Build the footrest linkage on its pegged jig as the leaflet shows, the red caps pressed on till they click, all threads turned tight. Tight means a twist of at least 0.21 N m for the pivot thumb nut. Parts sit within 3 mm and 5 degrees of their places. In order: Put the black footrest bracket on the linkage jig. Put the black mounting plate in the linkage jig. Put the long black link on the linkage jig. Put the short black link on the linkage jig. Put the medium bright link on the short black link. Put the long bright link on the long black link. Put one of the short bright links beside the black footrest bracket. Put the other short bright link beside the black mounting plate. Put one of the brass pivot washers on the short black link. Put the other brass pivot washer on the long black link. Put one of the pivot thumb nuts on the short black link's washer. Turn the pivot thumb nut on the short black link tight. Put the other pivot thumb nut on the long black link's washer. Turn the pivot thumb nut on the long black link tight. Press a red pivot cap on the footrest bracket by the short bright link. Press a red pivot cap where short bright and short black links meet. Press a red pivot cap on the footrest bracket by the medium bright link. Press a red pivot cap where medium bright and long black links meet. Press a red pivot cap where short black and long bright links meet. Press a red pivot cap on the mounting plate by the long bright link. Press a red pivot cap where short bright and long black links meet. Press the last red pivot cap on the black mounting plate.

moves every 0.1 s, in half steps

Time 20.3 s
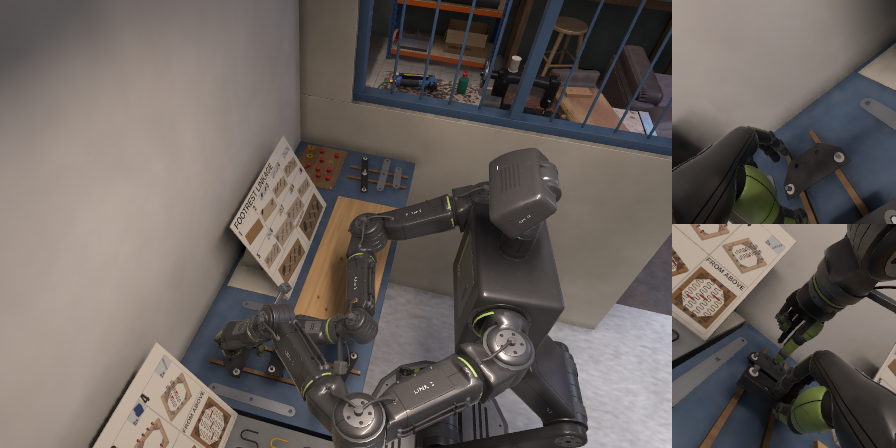C545 R479767407468594507408467520000t515541624i524554625m506554626r490542556l478541551e530730475 L449764408501600500596499473067t515494624i524412625m506412625r490460566l478461560e514704338

L470526543
L487532519
L497520503
L503506499
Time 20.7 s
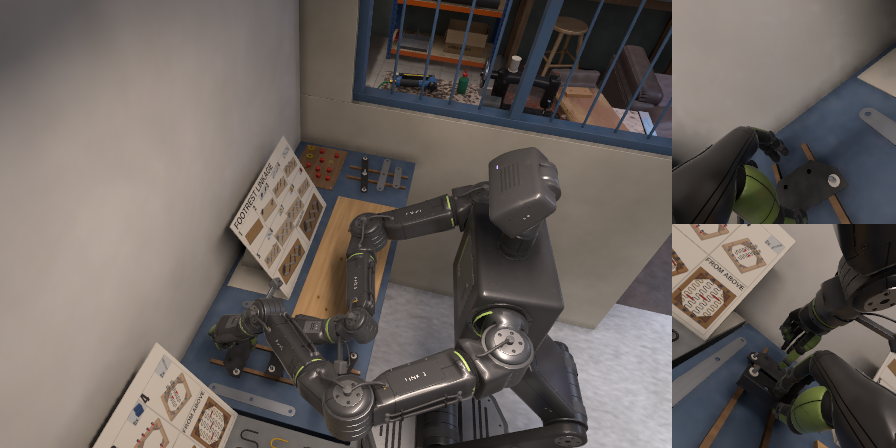C545 R479767407468594507408467520000t515541624i524554625m506554626r490542556l478541551e530730475 L444770414501600500596499473067t515494624i524412625m506412625r490460566l478461560e512708345

L502498501
hold
hold
hold
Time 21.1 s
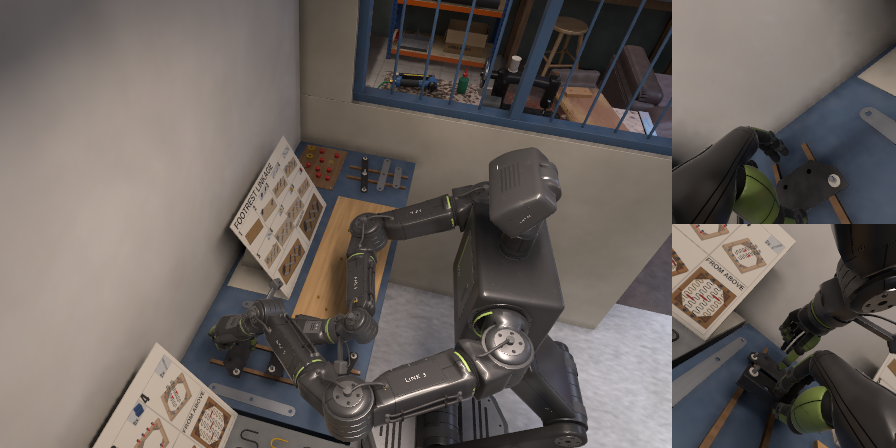C545 R479767407468594507408467520000t515541624i524554625m506554626r490542556l478541551e530730475 L444770414500600500596500473067t515494624i524412625m506412625r490460566l478461560e512708345

hold
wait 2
R506494508
R518478538500488500500
R534462571500476500500e499482606
